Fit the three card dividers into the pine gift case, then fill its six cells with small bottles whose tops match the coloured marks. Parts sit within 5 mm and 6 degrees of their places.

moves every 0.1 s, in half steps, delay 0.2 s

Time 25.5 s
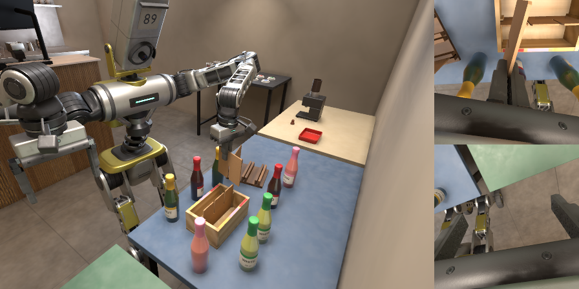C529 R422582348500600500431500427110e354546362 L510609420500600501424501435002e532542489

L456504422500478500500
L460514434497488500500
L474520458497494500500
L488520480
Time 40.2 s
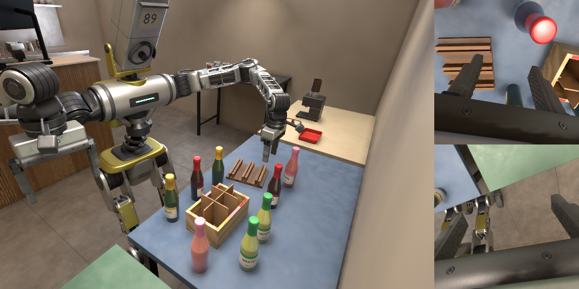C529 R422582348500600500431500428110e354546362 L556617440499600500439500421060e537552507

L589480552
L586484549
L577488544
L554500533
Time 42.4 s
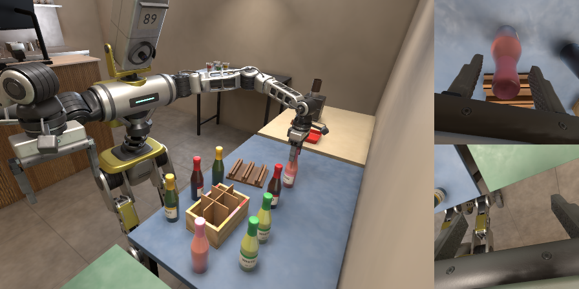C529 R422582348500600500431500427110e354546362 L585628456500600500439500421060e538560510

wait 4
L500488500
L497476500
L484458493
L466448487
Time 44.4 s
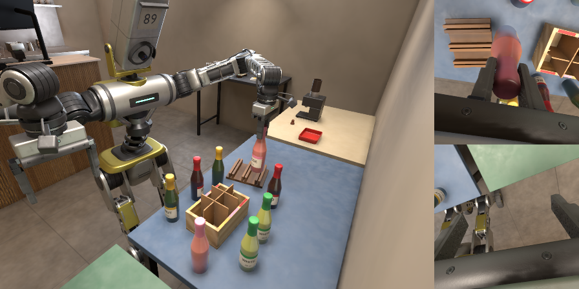C529 R422582348500600500431500428110e354546362 L541595439500600500439500421027e534543511

L417484437e482468432
L418490432e479474427
L419496431
L422500431
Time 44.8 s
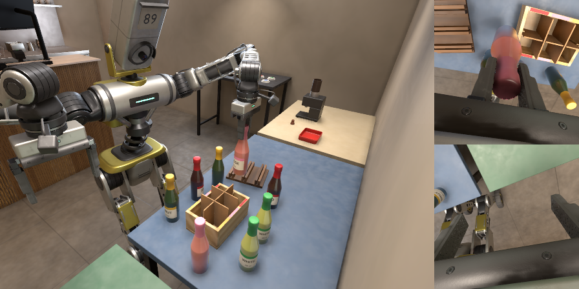C529 R422582348500600500431500428110e354546362 L523591427500600500439501421027e531536498

L429504435
L439506445
L460510464
L477510481
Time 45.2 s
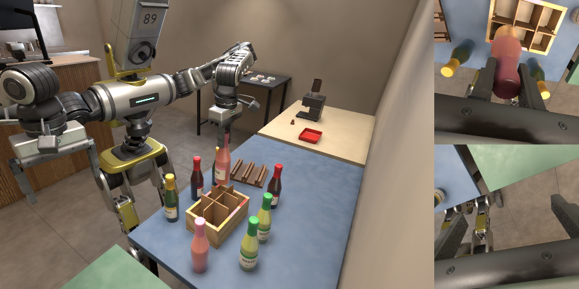C529 R422582348500600500431500427110e354546362 L506591412500600500439500421027e525534481

L493506493
L499500499
hold
hold
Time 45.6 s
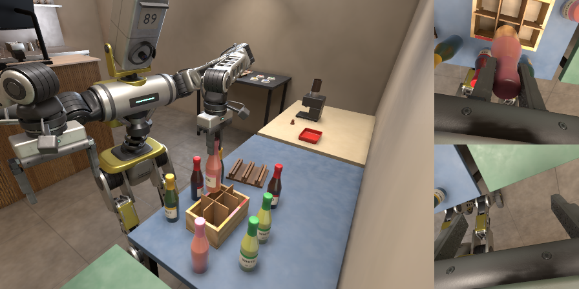C529 R422582348500600500431500427110e354546362 L500593407500600500439500421027e522534475

L499508501
L499520501
L499530501
L500536500
L501546501
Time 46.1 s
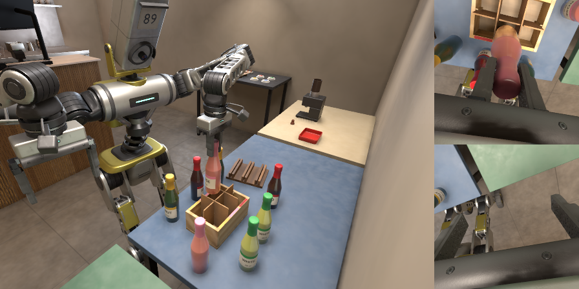C529 R422582348500600500431500427110e354546362 L500596407500600500439500421027e523535475

L501552501
L500560500
L500566500e505524489
L500572500e504526487
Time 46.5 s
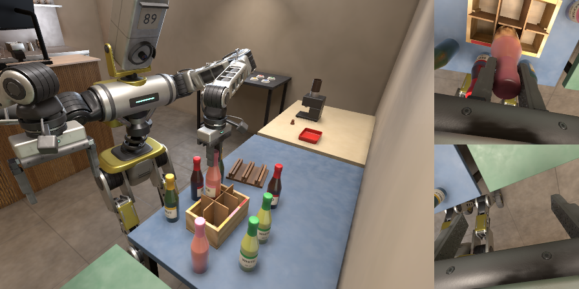C529 R422582348500600500431500428110e354546362 L500606407500600500439500421027e525539474

L499570501e504526487
L499552501
L500530500
L500512500
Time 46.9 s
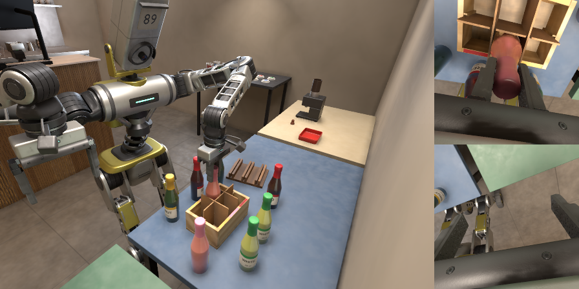C529 R422582348500600500431500428110e354546362 L500621407500600500439500421027e526545471

hold
hold
L500500500500500500515
hold
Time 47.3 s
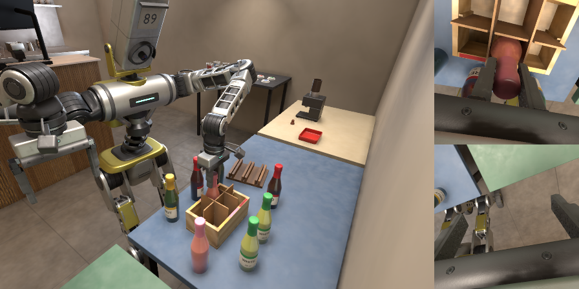C529 R422582348500600500431500427110e354546362 L500625407500600500439500421027e526547470

hold
hold
L500492500
L500478500
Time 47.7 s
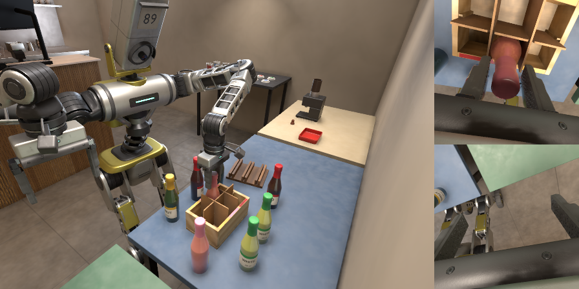C529 R422582348500600500431500427110e354546362 L500625407500600500439500421042e526547470

L497456500
L493432499
L474428498
L443444498
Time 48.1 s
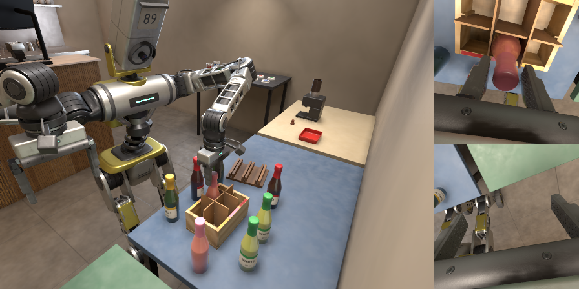C529 R422582348500600500431500428110e354546362 L500622407500600500439500421042e526545471

L414468498500500500509
L397490495
L391504495500500500508
L395510497
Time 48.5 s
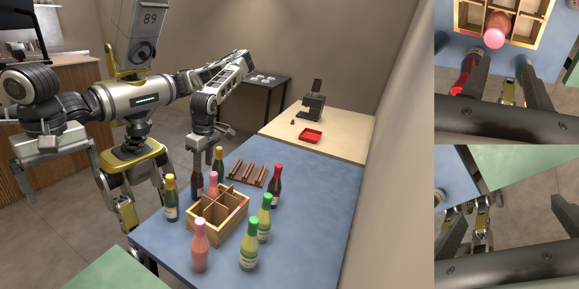C529 R422582348500600500431500428110e354546362 L489609406501600500439500420052e521538469

L416514497500500503500
L446518498
L473516499
hold
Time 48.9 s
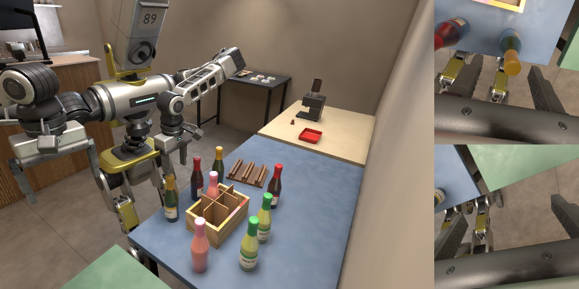C529 R422582348500600500431500428110e354546362 L468610405501600500439500420060e512536459

L499502501
L500500500
hold
L501508499
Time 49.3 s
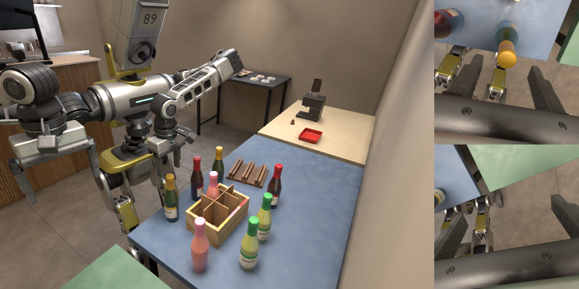C529 R422582348500600500431500427110e354546362 L464612406500600500439500420060e511537457

L500520500
L500540500
L500560500
L500564500501500499500e494524480
L500550500e493516485
